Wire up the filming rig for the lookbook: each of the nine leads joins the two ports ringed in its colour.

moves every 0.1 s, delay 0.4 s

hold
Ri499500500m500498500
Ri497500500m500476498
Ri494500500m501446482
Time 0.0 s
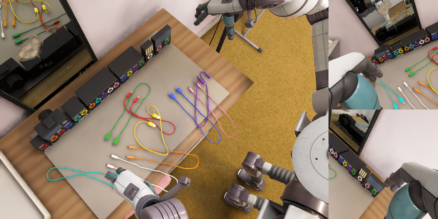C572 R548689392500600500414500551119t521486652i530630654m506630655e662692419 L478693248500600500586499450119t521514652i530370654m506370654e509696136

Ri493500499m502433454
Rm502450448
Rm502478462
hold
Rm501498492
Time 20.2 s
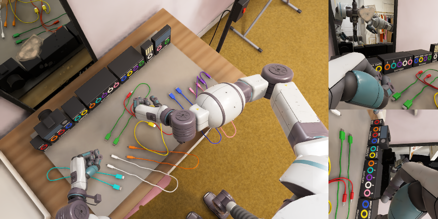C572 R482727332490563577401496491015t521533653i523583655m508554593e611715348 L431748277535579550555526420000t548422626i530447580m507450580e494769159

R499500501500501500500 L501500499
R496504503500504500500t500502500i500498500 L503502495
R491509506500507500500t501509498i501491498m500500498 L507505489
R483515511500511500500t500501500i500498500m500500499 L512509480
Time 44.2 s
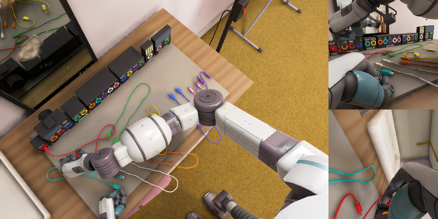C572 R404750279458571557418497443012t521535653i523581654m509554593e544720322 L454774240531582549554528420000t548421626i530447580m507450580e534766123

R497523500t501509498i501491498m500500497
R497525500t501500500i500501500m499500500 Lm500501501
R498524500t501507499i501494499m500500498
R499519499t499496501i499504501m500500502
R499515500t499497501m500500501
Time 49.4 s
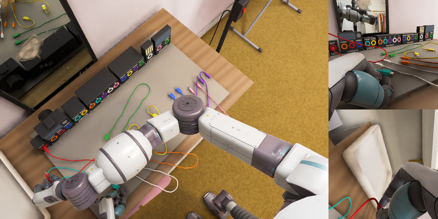C572 R390728253454571554423498437000t522545653i524571655m509556579e521703311 L454774239531582549553528420000t548421626i530447580m508450580e533766123

R518531549500496500500t502515495i502486495
R520533552500497500500t502517495i502484495
R518534551500497500500t502511497i501490497m500500499
R509531545e527502520
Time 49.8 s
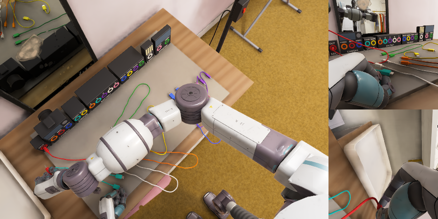C572 R392733264451571551426498433000t522545653i525571655m509556579e528699322 L454774240531582549553528420000t548421626i530447580m508450580e533766123

R499527537499498499500e514498511
R489523527e502499502
R484520519e495500497
R486517512t502512496i502488496m500500501
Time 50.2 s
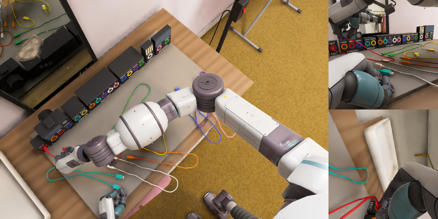C572 R400746285449570549429497430000t522545653i524572655m509556578e544703333 L454774240531582549553528420000t548421626i530447580m508450580e533766123

R491513508
R495508504t501511497i501489497
R498504501i502489497
Lm499500502
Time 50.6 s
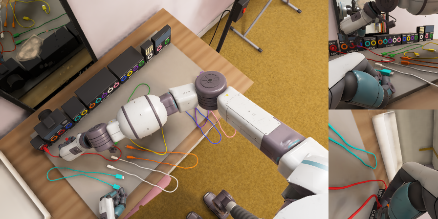C572 R395755295449571548429497429000t522545653i524572655m509556578e543703333 L454774240531581549553528420000t548421626i530447580m508450580e533766123

hold
Rt501513496i502487496
R498501502501498500500t502516494i503484494
R496501505501496500500t502517494i503483494 Lm500501502
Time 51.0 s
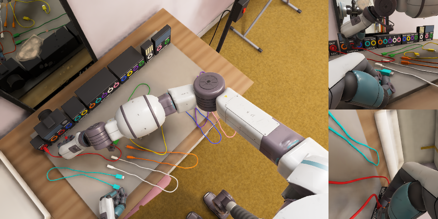C572 R394757295449571548429497429000t522545653i524572656m509556579e543704332 L454774240531581549553528420000t548421626i530447580m508450580e533766123

R495501506500496501500t502518494i503482494
R495501506500496501500
R495501505
R494500505i502482493
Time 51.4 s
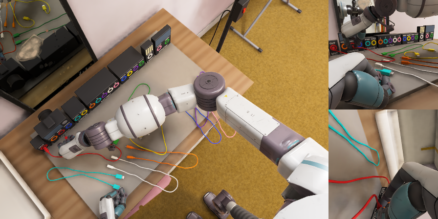C572 R394756296447571547431498427000t522546653i525571655m509556579e543702333 L454774239530582549554528420000t548421626i530447580m507450580e534766123

R495502504
R495501504
R496501503
R496501503
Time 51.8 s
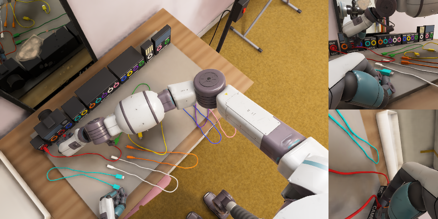C572 R392756298445570546434497425000t522546653i525571656m509556579e542700333 L454774239531581549554528420000t548421626i530447580m508450580e534766123

R496502503
R496502504t502520493i502481493
R495503505t503524491i503477491
R495503506t503527489i504474489 Lm500502502
